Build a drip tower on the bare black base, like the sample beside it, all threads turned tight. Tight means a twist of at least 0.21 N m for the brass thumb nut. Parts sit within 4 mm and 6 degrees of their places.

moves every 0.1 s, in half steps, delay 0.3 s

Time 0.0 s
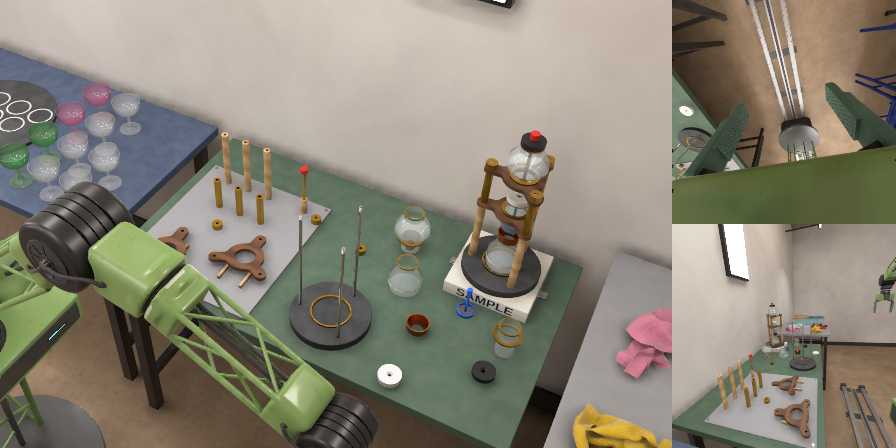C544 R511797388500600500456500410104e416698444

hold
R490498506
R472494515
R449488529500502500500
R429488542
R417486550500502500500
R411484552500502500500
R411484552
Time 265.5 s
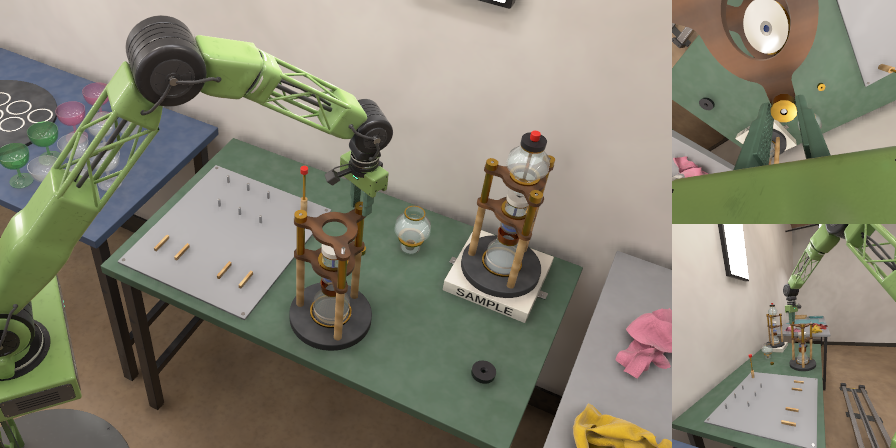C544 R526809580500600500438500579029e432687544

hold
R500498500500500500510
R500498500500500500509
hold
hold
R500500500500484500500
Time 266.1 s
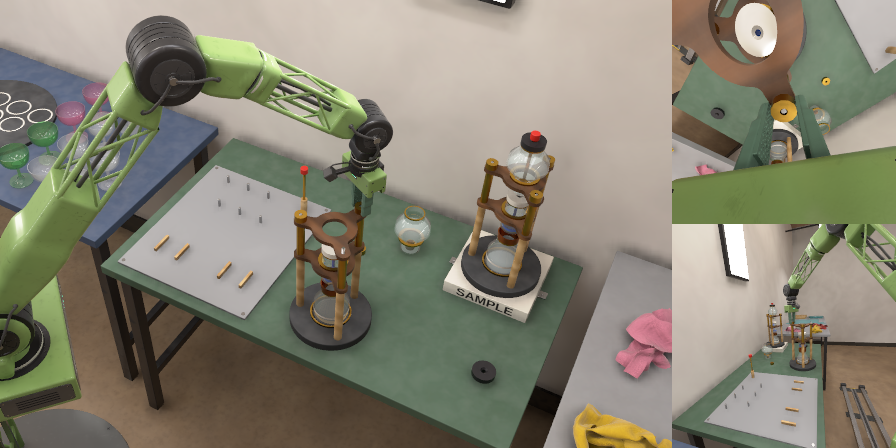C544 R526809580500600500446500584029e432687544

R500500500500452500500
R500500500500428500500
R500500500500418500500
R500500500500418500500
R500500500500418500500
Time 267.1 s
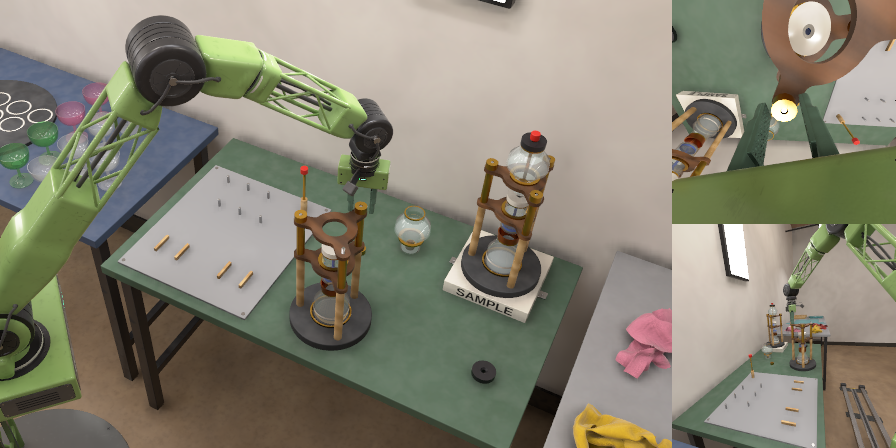C544 R526808580500600500400500507038e432687544

R500500500500418500500
R500500500500418500500
R500500500500418500500
R500500500500418500500
R500500500500418500500
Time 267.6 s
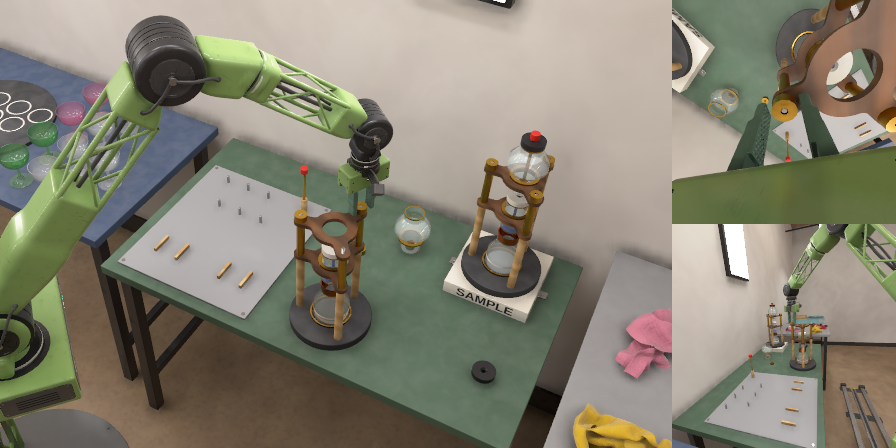C544 R526808580500600500423500436038e432687544

R500500500500418500500
R500500500500418500500
R500500500500418500500
R500500500500418500500
R500500500500418500500
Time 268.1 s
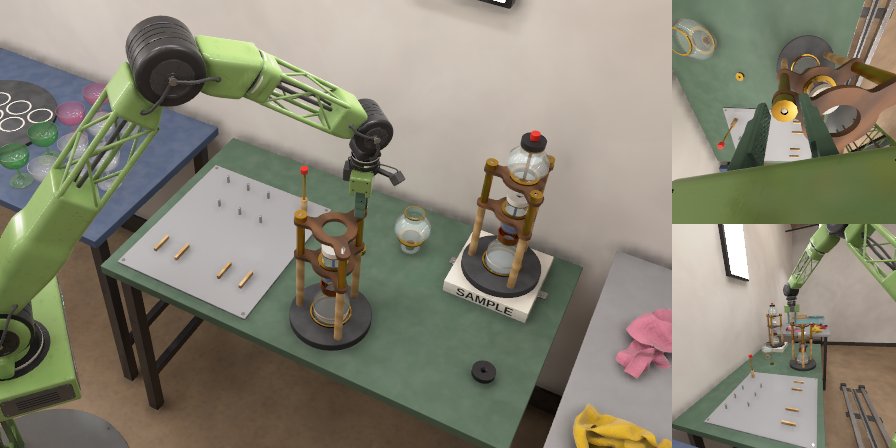C544 R526808580500600500490500401038e432687544

R500500500500418500500
R500500500500418500500
R500500500500418500500
R500500500500418500500
R500500500500418500500
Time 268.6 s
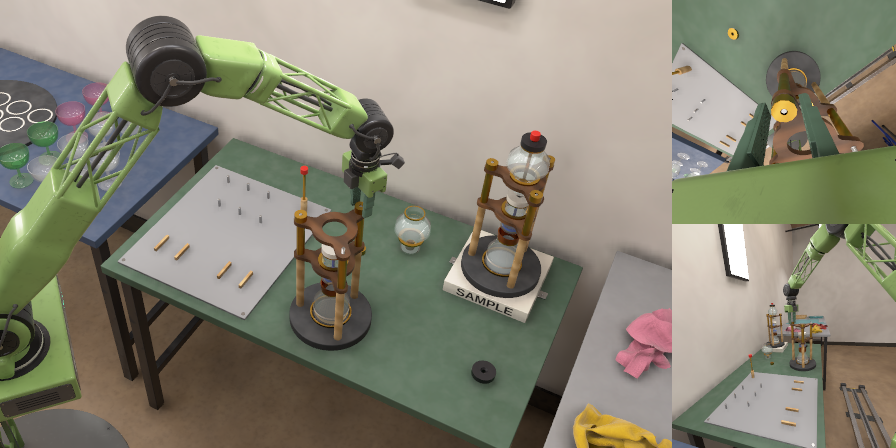C544 R526808580500600500568500426038e432687544

R500500500500418500500
R500500500500418500500
R500500500500418500500
R500500500500418500500
R500500500500418500500
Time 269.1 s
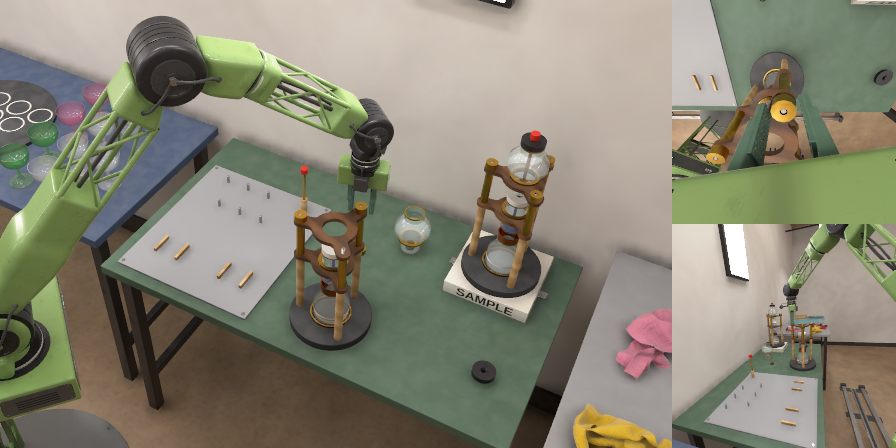C544 R526808580499600500600501494038e432687544

R500500500500418498500
R500500500500418498500
R500500500500418500500
R500500500500418502500
R500500500500420500500
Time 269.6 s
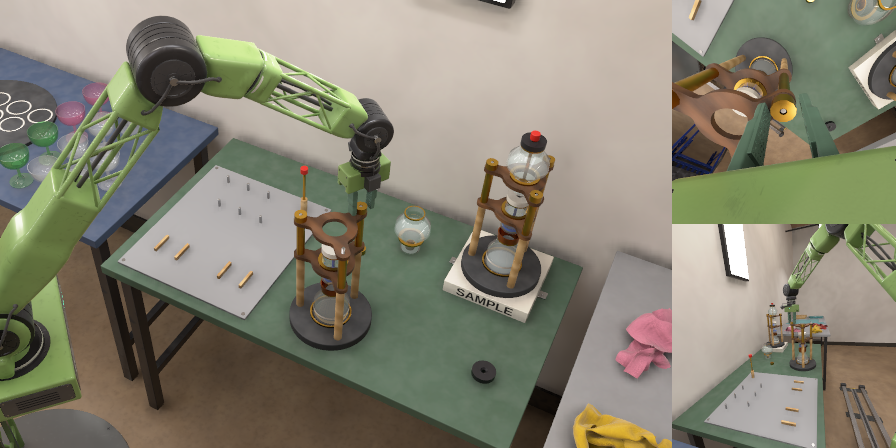C544 R526808580500600500580500559038e432687545

R500500500500442500500
R500500500500474500500
hold
hold
R500500500500502500482
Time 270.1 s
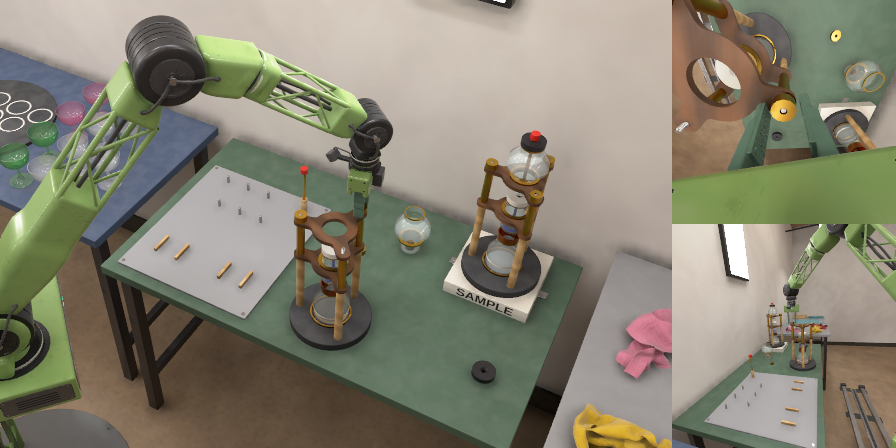C544 R526808580500600500523500597038e432687545

hold
hold
hold
R500500500
hold
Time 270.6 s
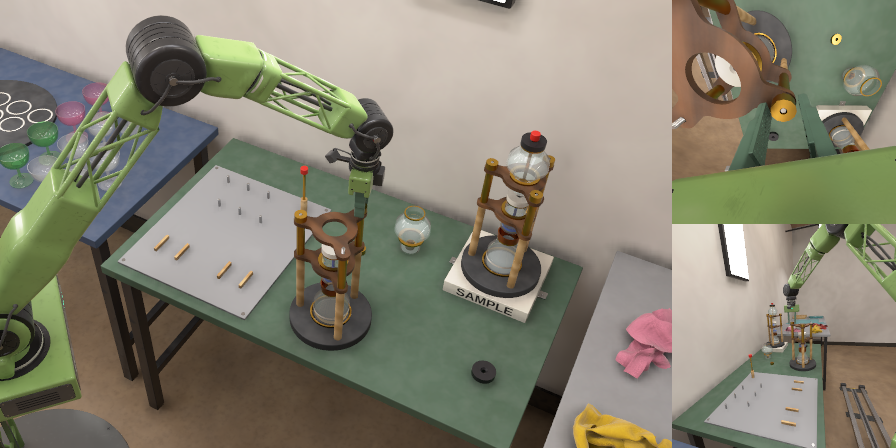C544 R526808580500600500521500598031e432687545

hold
R500500500500524500500
R500500500500558500500
R500500500500578500500
R500500500500582500500
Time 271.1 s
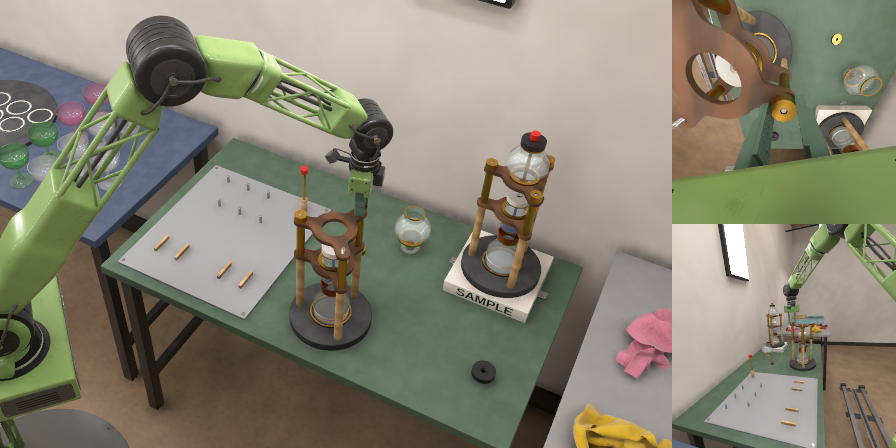C544 R526808580500600500523500597029e432687545

R500500500500582500500
R500500500500582500500
R500500500500582500500
R500500502500582500500
R500500502500582500500
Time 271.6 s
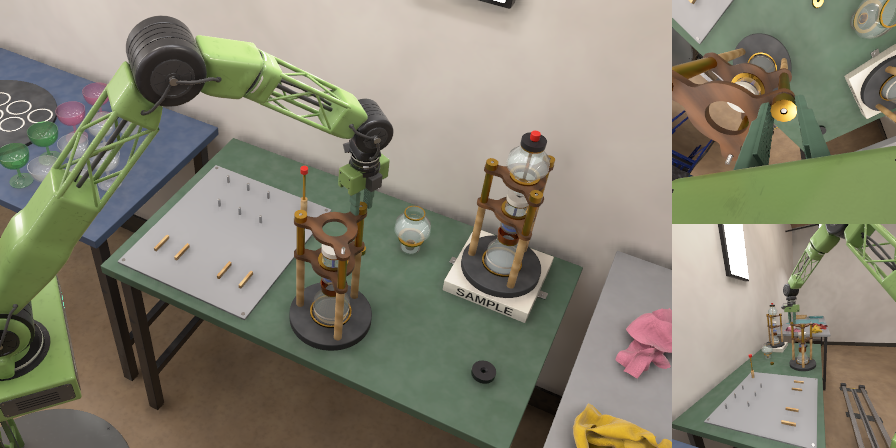C544 R526808580500600500582500558029e432687544

R500500502500582500500
R500500500500582500500
R500500500500582500500
R500500500500582500500
R500500502500582500500
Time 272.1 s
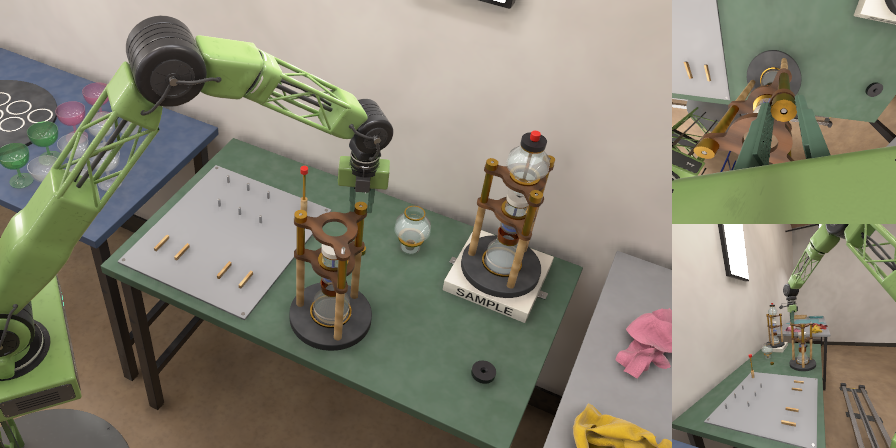C544 R525808580500600500597500477029e432687544

R502500502500582500500
R502500502500582500500
R502500500500582500500
R502500500500582500500
R502500500500582500500
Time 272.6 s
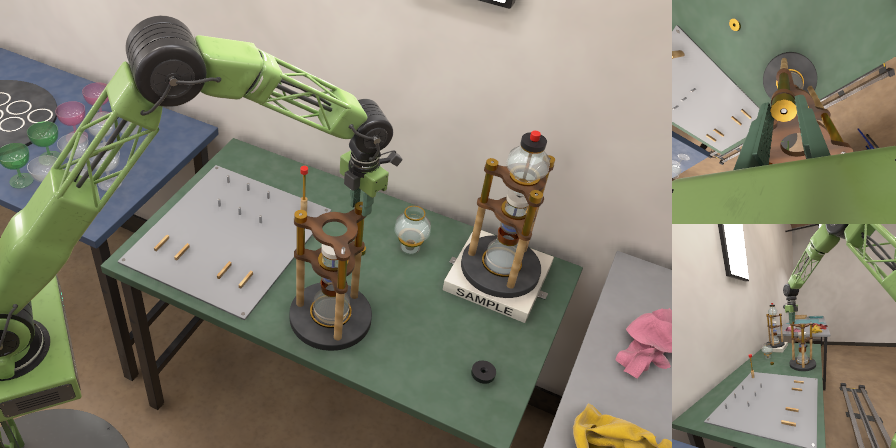C544 R525809580500600500554500416029e432687544

R502500502500582500500
R502500500500582500500
R502500500500582500500
R502500500500582500500
R502500500500582500500
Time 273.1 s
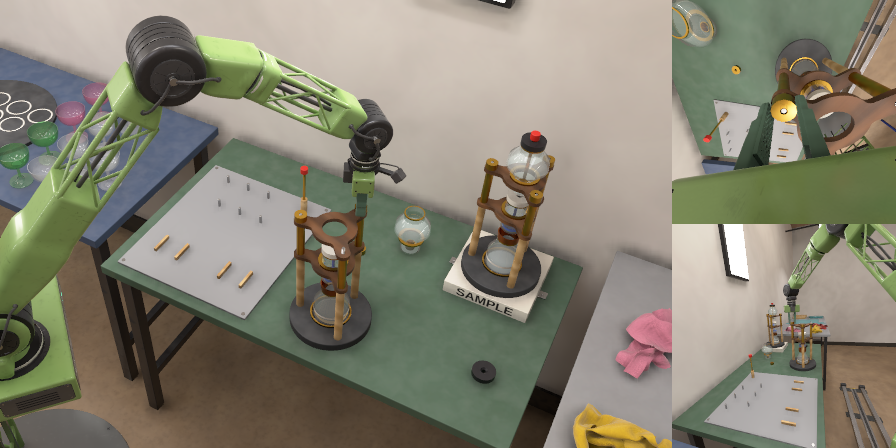C544 R525809580500600500481500402029e432687544

R502500500500584500500
R502500500500584500500
R502498500500582500500
R502498500500582500500
R502498500500582500500
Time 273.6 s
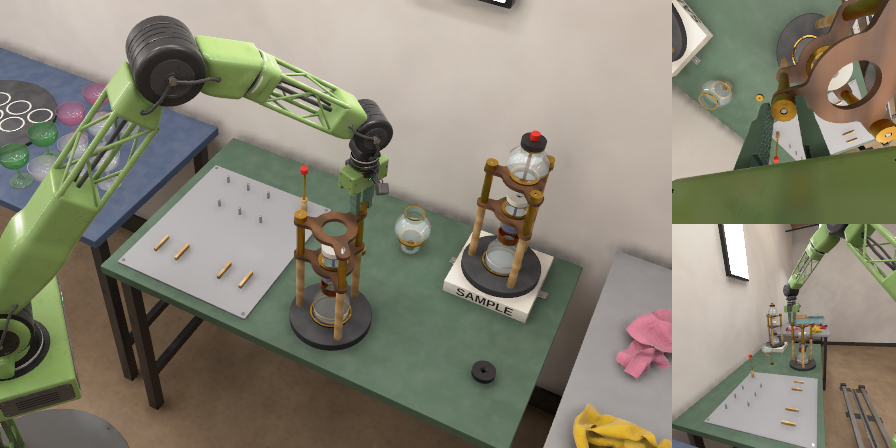C544 R525809580500600500422500437029e432687544

R500498500500582500500
R500498500500582500500
R500498500500582500500
R500498500500582500500
R500498500500582500500
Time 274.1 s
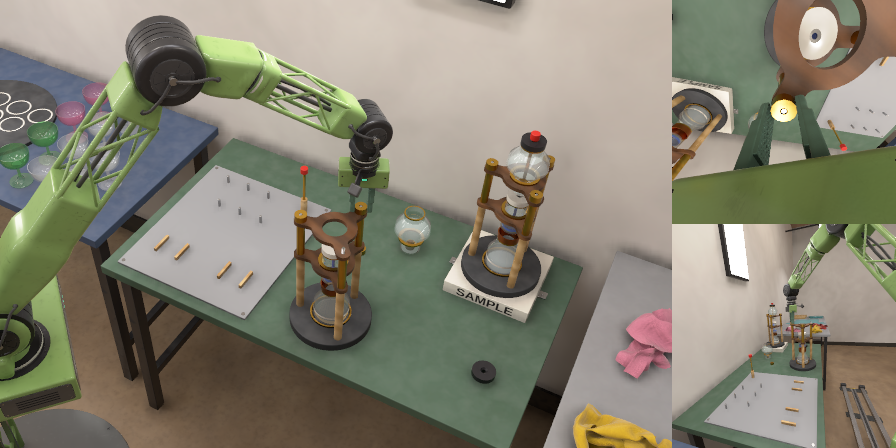C544 R526809580500600500401500517029e432687544

R500498500500582500500
R500498500500576500500
R500498500500548500500
R500498500500518500500
hold
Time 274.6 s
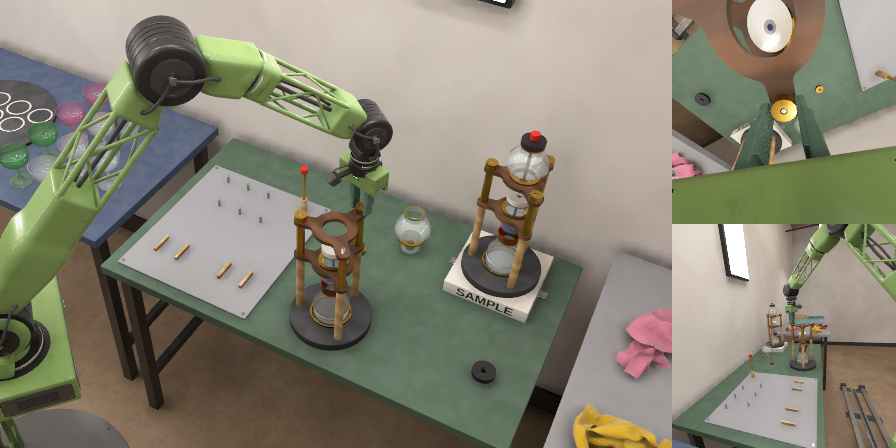C544 R526809580500600500434500575029e432687544

hold
R500498500500500500510
R500498500500500500509
hold
R500500500
R500500500500494500500
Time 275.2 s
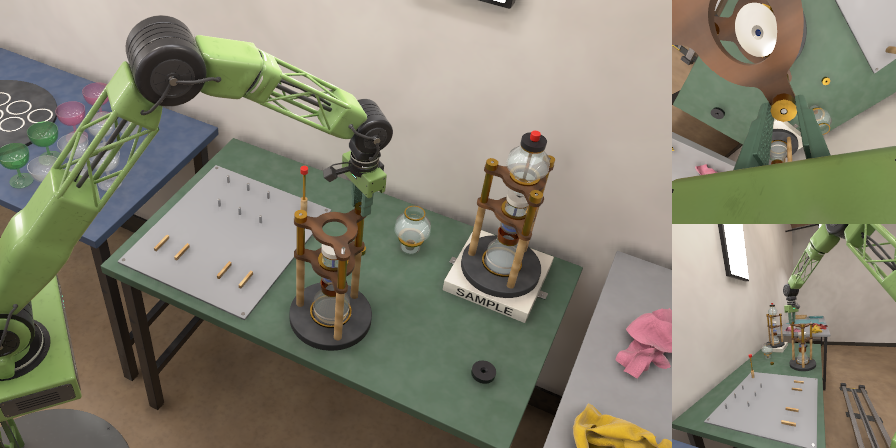C544 R526808580500600500446500584035e432687544

R500500500500464500500
R500500500500434500500
R500500500500420500500
R500500500500418500500
R500500500500418500500
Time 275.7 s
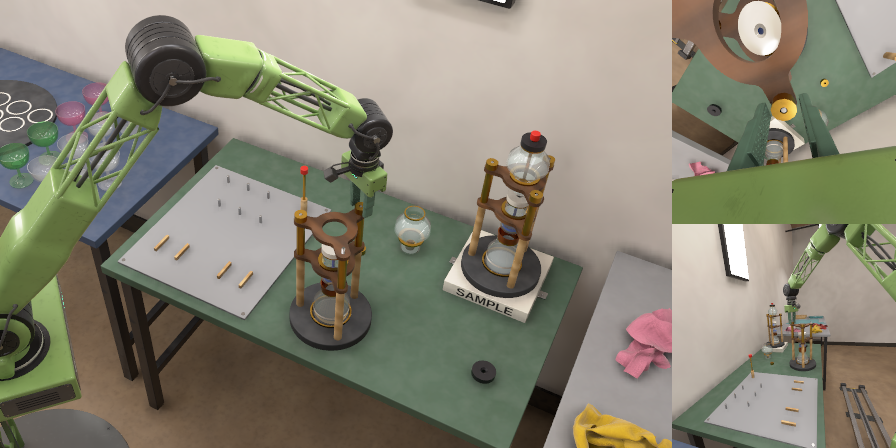C544 R526808580500600500432500573038e432687544

R500500500500416500500
R500500500500416500500
R500500500500418500500
R500500500500418500500
R500500500500416500500
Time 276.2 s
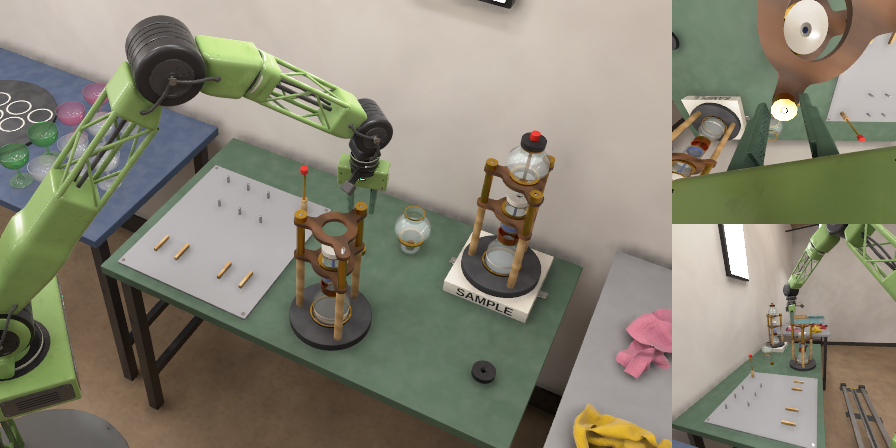C544 R526808580500600500401500512038e432687544

R500500500500416500500
R500500500500418500500
R500500500500418500500
R500500500500416500500
R500500500500416500500
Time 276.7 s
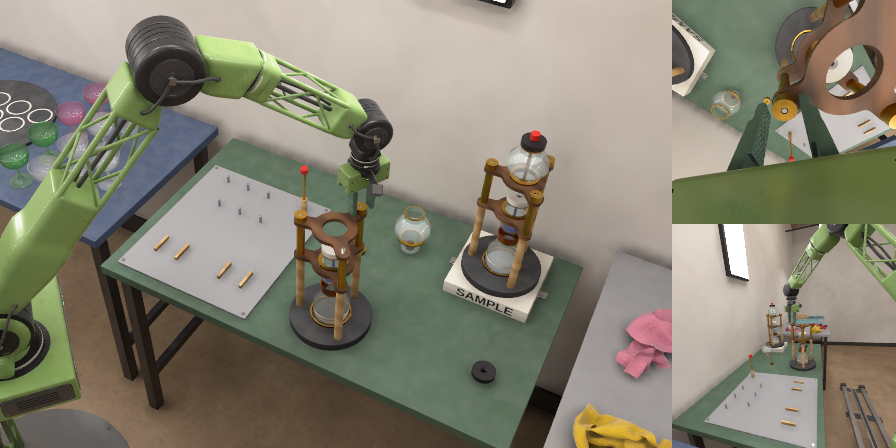C544 R526808580500600500421500439038e432687544

R500500500500418500500
R500500500500418500500
R500500500500416500500
R500500500500416500500
R500500500500418500500
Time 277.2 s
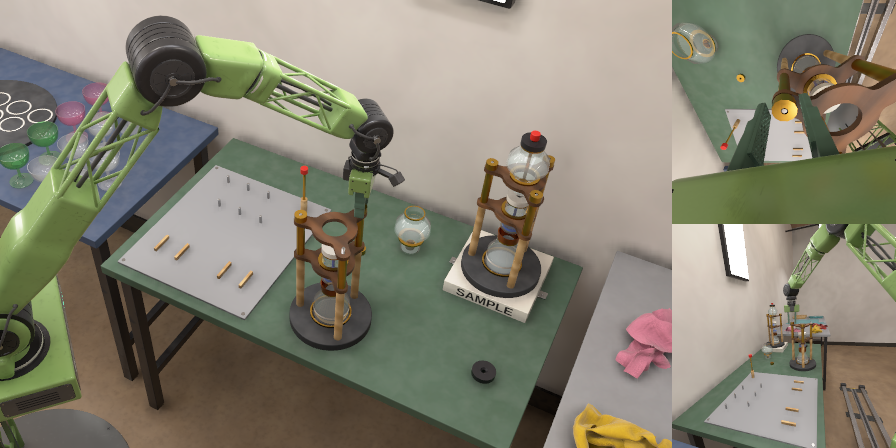C544 R526808580500600501486501401038e432687544

R500500500500418500500
R500500500500416500500
R500500500500416500500
R500500500500418500500
R500500500500420500500
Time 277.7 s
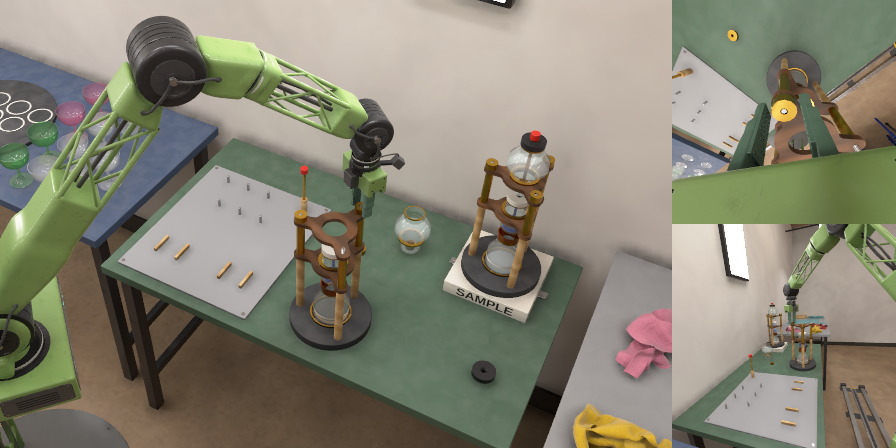C544 R526808580499600500566501425038e432687544

R500500500500444500500
hold
R500500500500496498500
R500500500500500498482
hold
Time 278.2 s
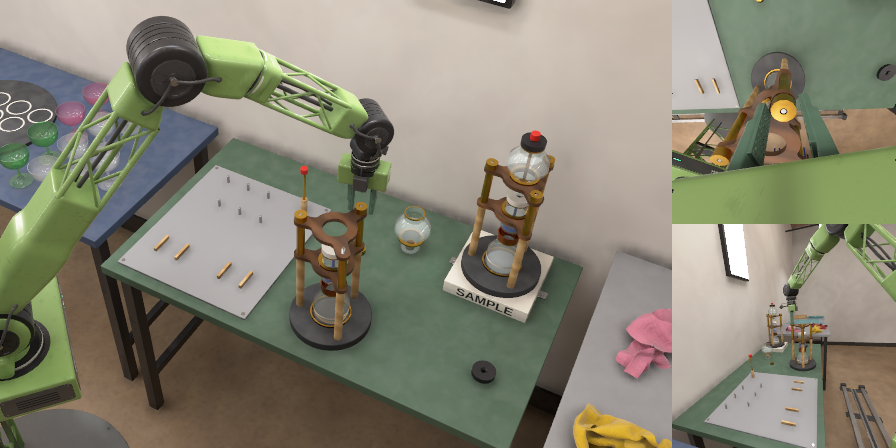C544 R526808580499600500597501477038e432687544

R500502500
hold
R500502500500502502500
R500502500500528500500
R500502500500562500500
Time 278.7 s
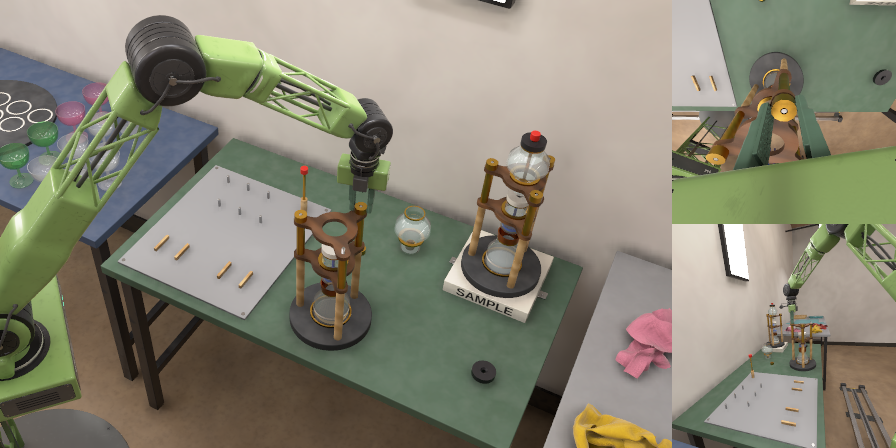C544 R526808580500600500598500479030e432687544

R500502500500580500500
R500502500500584500500
R500502500500584500500
R500502500500582500500
R500500500500582500500
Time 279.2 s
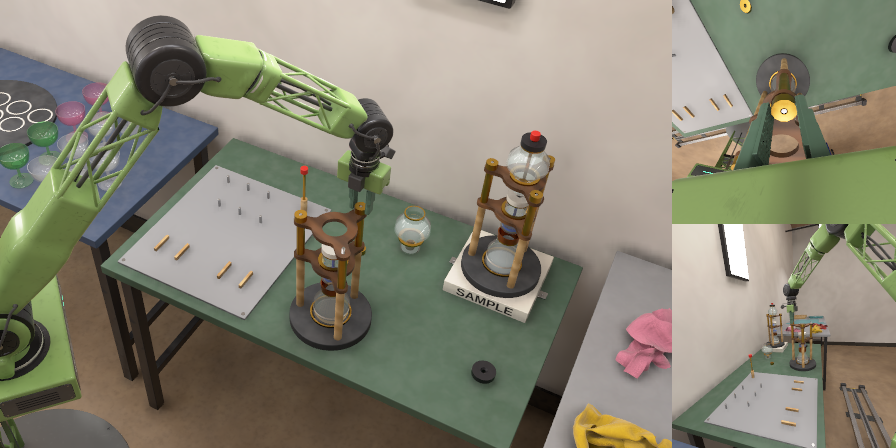C544 R526808580500600500583500445029e432687544

R500500500500584500500
R500500500500584500500
R500500500500582500500
R500500500500582500500
R500500500500584500500
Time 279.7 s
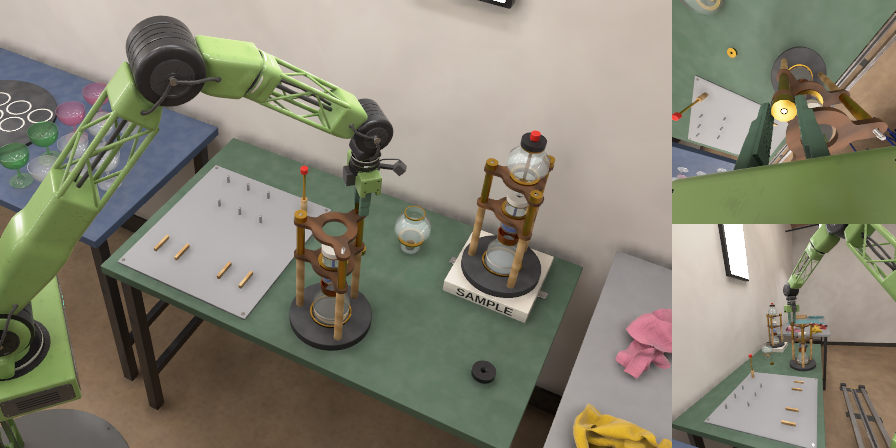C544 R526808580500600500520500402029e432687544

R500500500500584500500
R500500500500584500500
R500500500500582500500
R500500502500582500500
R500500502500584500500
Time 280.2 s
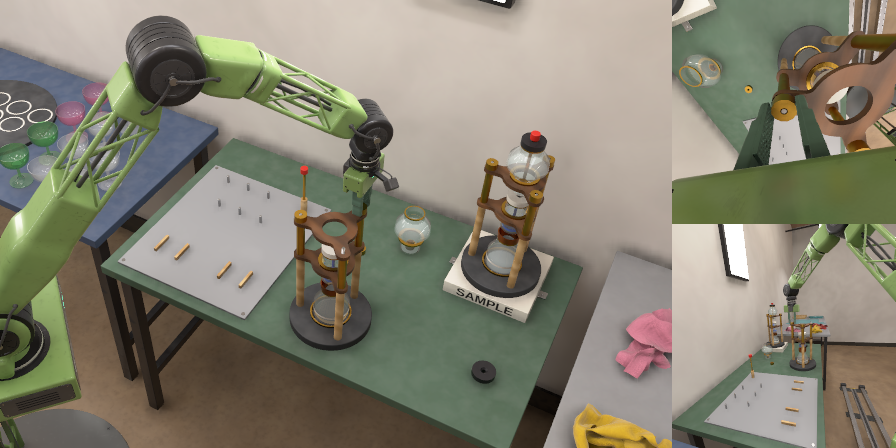C544 R526808580500600500446500416029e432687544

R500500502500584500500
R500500500500584500500
R500500500500584500500
R500500502500584500500
R500500502500582500500
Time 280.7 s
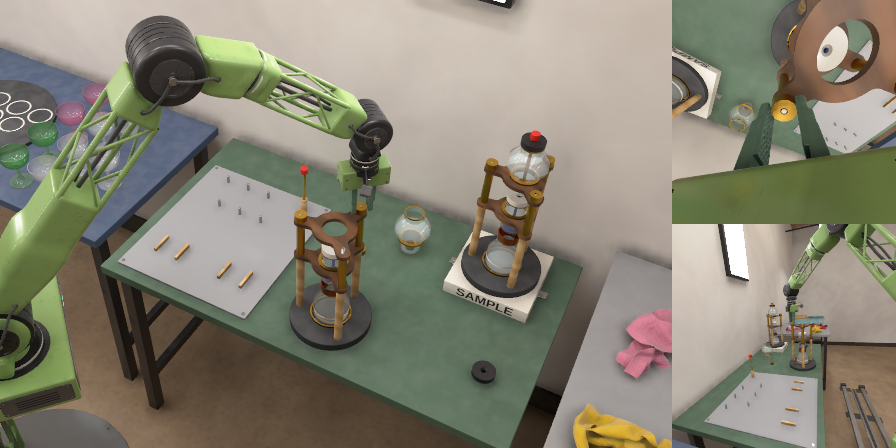C544 R526808580500600500402500478029e432687544

R500500500500556500500
R500500498500522500500
R500500500500504500490
hold
hold
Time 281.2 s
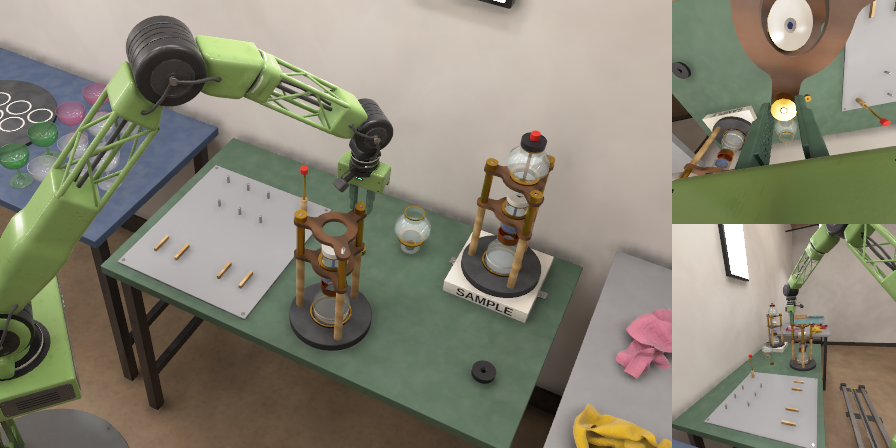C544 R526809580500600500411500546028e432687545

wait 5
R500502500
hold
hold
R500502500500516500500
R500502500500530500500
R500502500500524500500
hold
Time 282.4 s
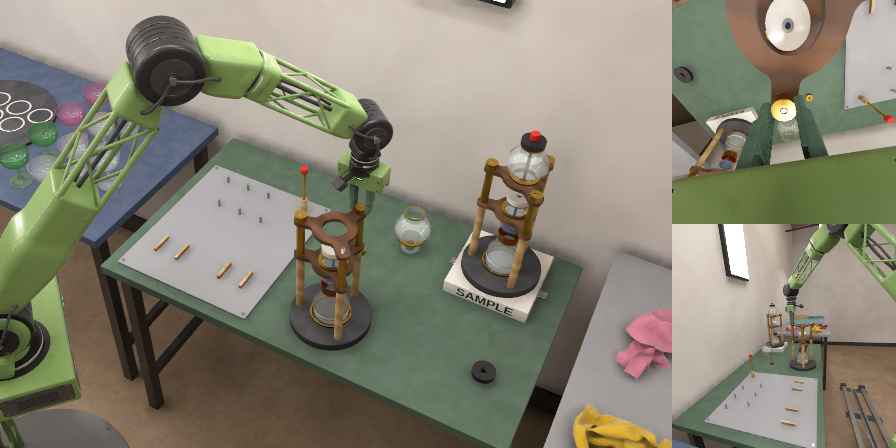C544 R526809580500600500412500548027e432687545

hold
R500502500500504500512
hold
hold
hold
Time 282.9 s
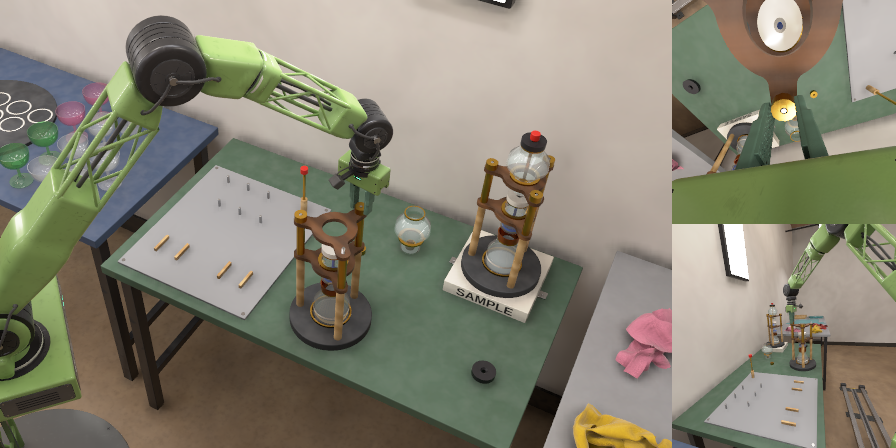C544 R526809580500600500419500558027e432687545

hold
hold
R500478500
R500454500500496500512
R500438502500486500500
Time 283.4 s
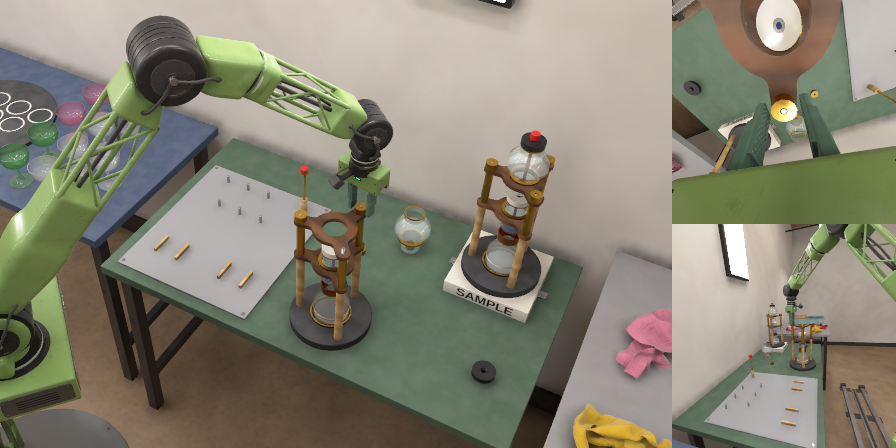C544 R526809580500600500420500559039e432687545

R502442506500476500500
R502462510500468500500
R502486514500462500500
R503512520500460500500
R501528522500462500500
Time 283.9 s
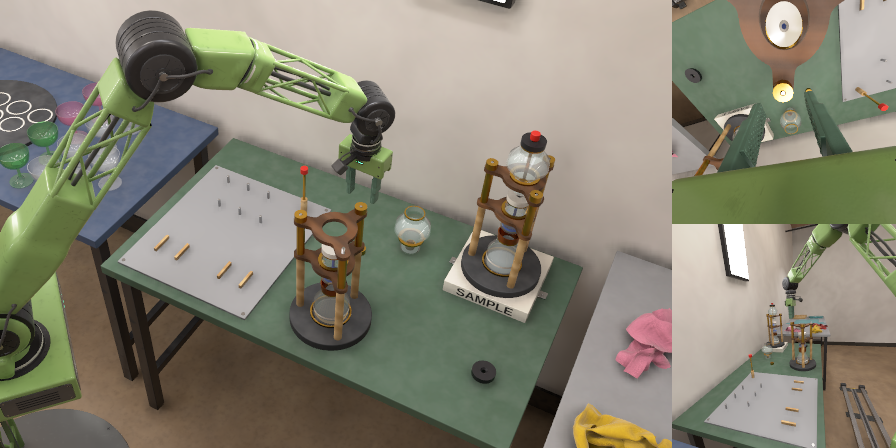C544 R526796581500600500413500549051e428684543

R501540522500462500500
R503546524500460500500
R503550524500460500500
R501550524500462500500
R503550524500462500500
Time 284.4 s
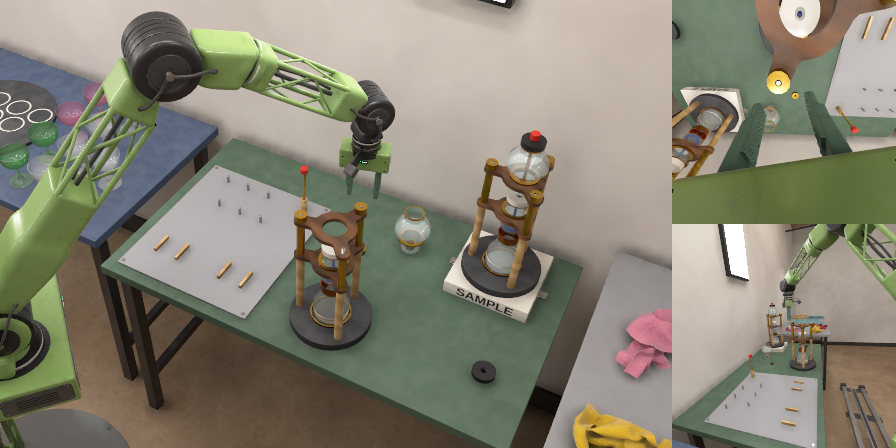C544 R526802586500600500401500514051e430686546

R503550524500460500500
R503552524500460500500
R501548522502462500500
R501550524502462500500
R501550524500462500500
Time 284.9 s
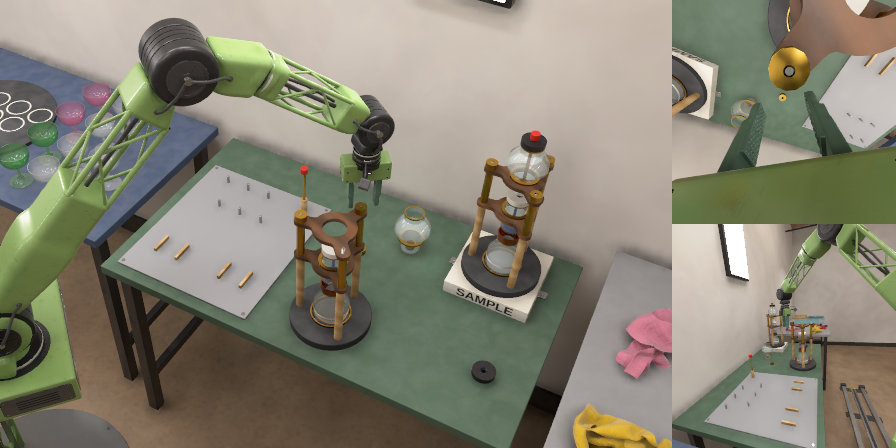C544 R527816593500600500403500477051e436692552

R501550524500460500500
R503552522500460500500
R503550522500462500500
R503550524500462500500
R503550524500462500500
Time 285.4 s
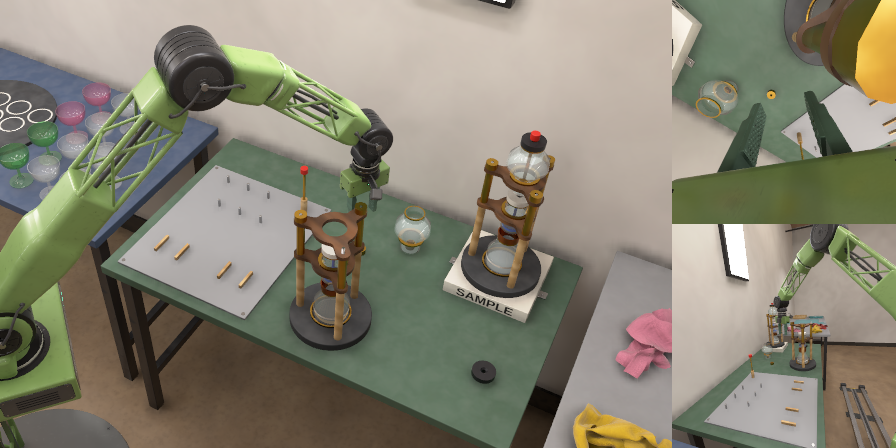C544 R528829599500600500418500443051e441699558

R501550524500462500500
R501550524500460500500
R503550524500460500500
R503550524502462500500
R503550524502462498500
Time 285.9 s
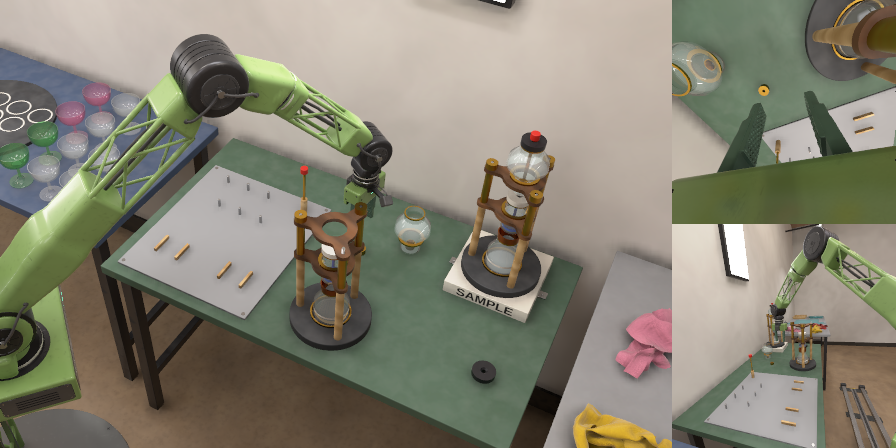C544 R528843605500600500443500418051e447707564

R501550522500460498500
R501550524500460500500
R503550524500462500500
R503550522500462500500
R503548524500462500500
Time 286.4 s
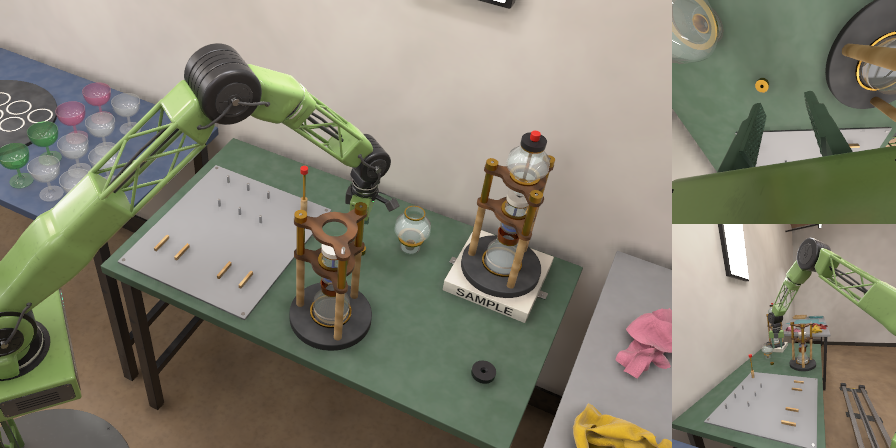C544 R529857612500600500478500403051e452716570

R503550524500462500500
R501550524500460500500
R501550524500460500500
R503548524500462500500
R503546522500464500500
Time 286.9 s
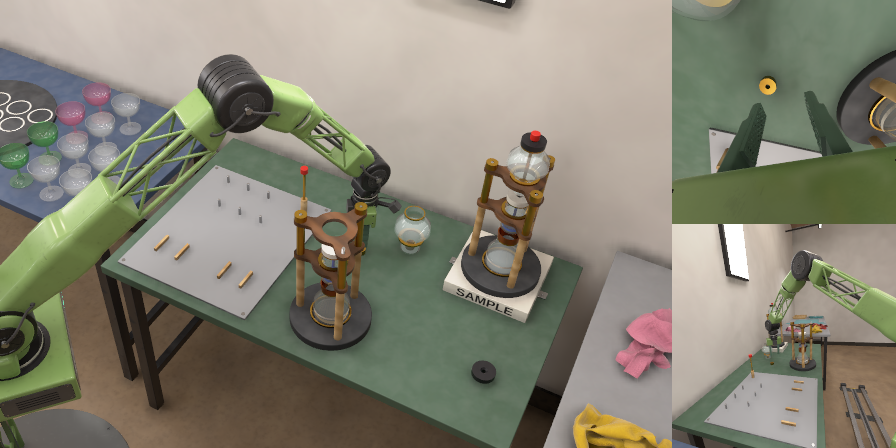C544 R530870618500600500514500401051e457726577

R502538516502472500500
R500526510502480500500
R500512504
R500504502
R500498500500500498500
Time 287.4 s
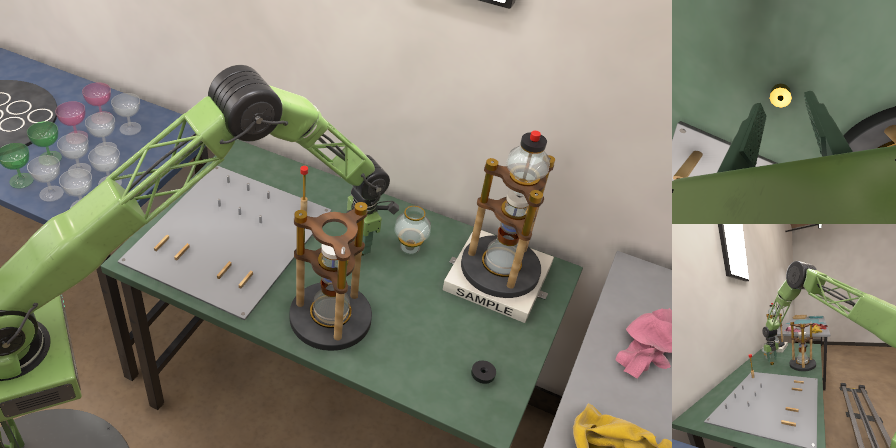C544 R531882624499600500544501410051e461735582

hold
hold
hold
R500518504
R500534504500500502488
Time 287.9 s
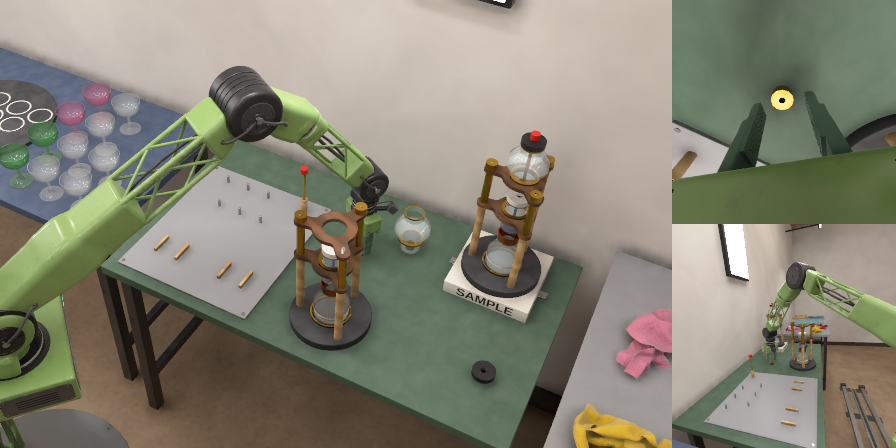C544 R531883624500600500546500411051e462736583

R500536504
R500524500
R500514500
hold
hold
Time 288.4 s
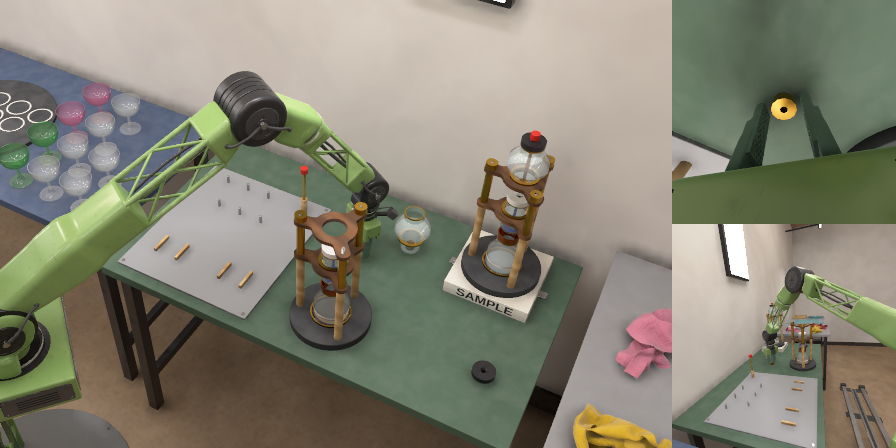C544 R531889625499600500546501411039e463740584

R500502502500500500481
hold
R500500500
hold
hold
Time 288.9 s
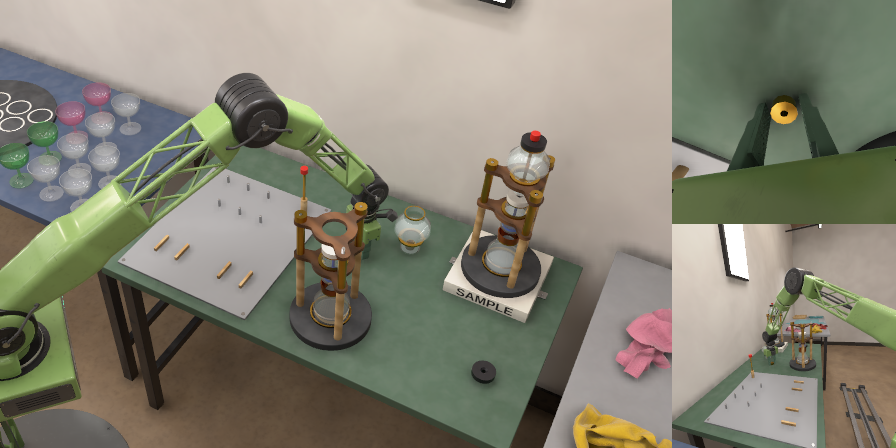C544 R531890625499600500546500411029e464742585

R500498500500500498492
hold
R500498500500500500500
hold
hold
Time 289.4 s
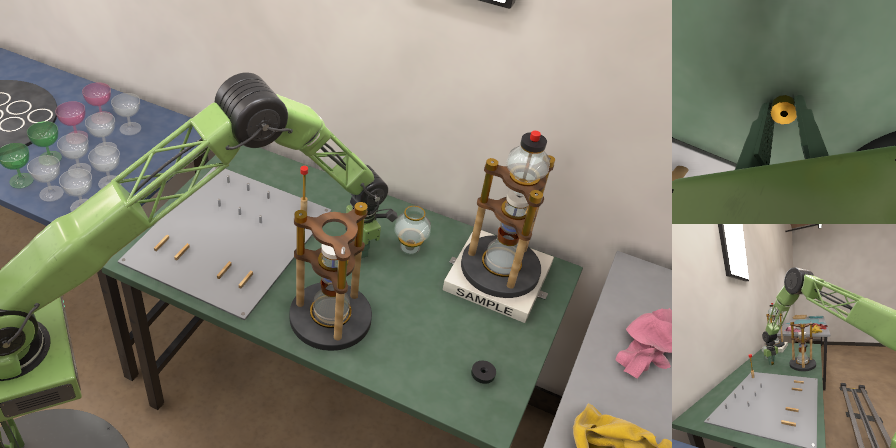C544 R531890625500600500546500411027e464741585

hold
R500480500
R500458498500498500500
R496436492500490500500
R490428486500478500500
R489426480500470500500
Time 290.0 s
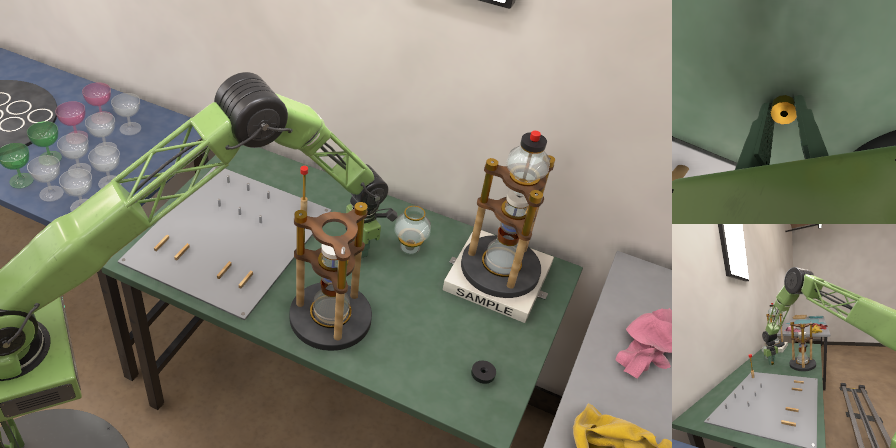C544 R531889625500600500546500411027e463740584

R487432474498464500500
R487438472498462502500
R485436472500462502500
R485438474500462500500
R485438474500462500500
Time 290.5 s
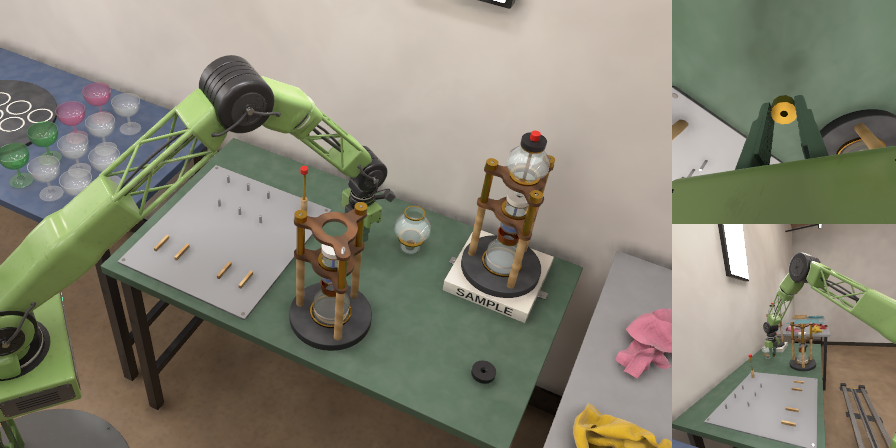C544 R528871620500600500564500423027e457727579

R485438474498462500500
R487438474498462500500
R487436474500462500500
R485436472500462502500
R485438472500462502500
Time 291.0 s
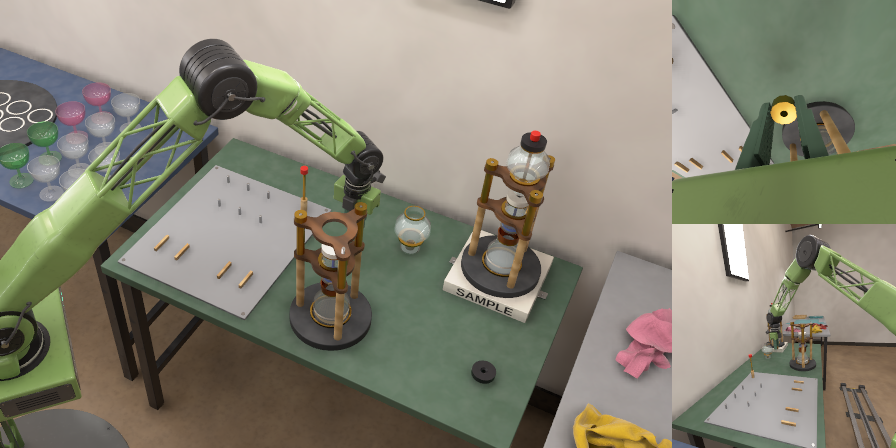C544 R524852612500600499589500454027e447711570

R487438474498462500500
R487438474498462500500
R487438474500462500500
R487438472500462500500
R485436474500462500500
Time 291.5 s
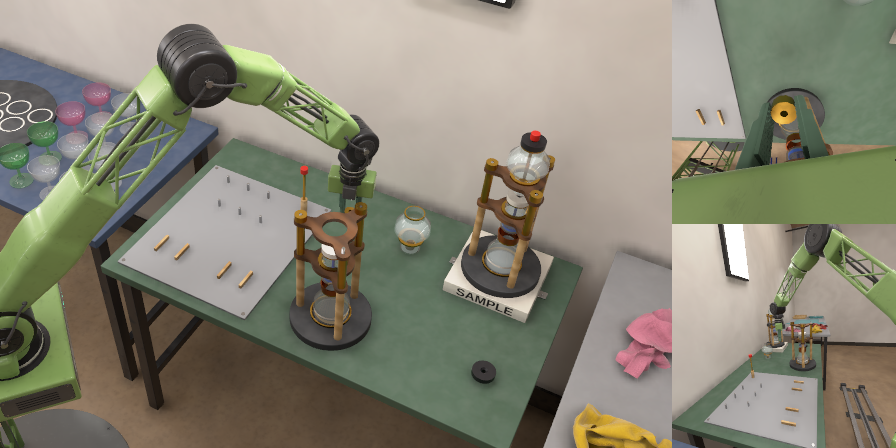C544 R520835605500600499599500489027e439699563

R485436476500462500500
R485438474498462502500
R487440470498462502500
R489444468500462500500
R489448464500462500500
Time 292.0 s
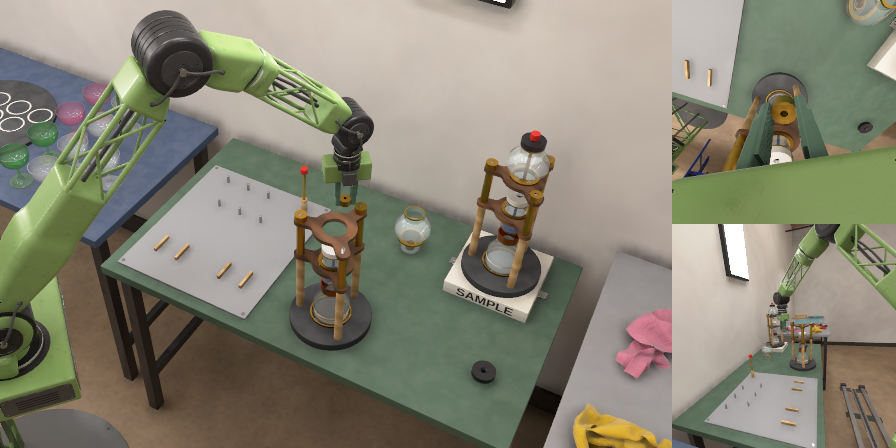C544 R516820599501600499598500521027e431690556

R491454464500462500500
R493460460500462500500
R493464454500462500500
R495470450498462500500
R497478446498462500500
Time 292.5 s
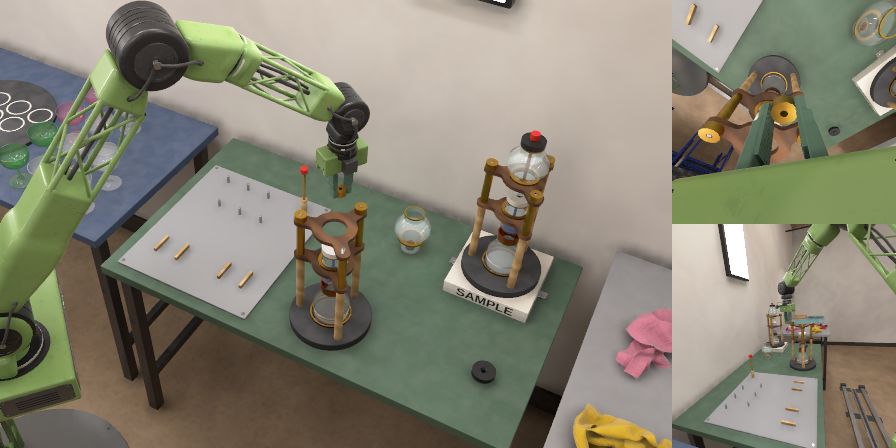C544 R513805590501600499584500554027e423682549

R499484442500462500500
R502488438500464502500
R504494434498464502500
R504498432498462500500
R504498430500462500500
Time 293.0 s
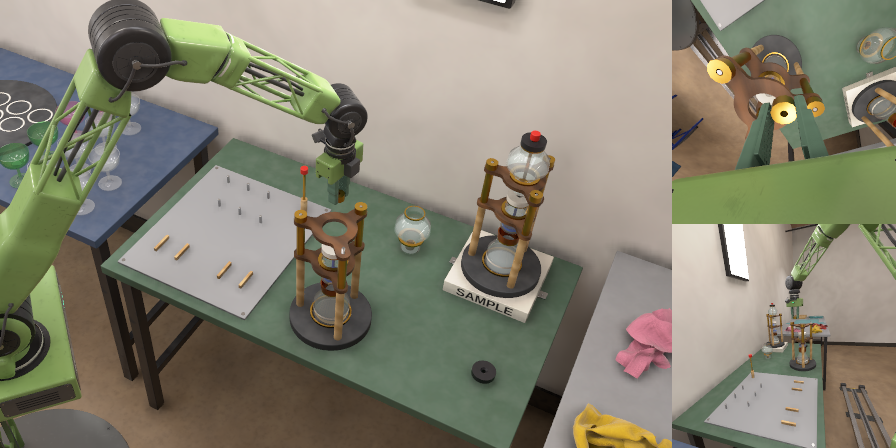C544 R512798576501600499559500581027e418677540

R504498432500462500500
R506500436500464500500
R503502444500468500500
R503512460500478500500
R501520476498488500500
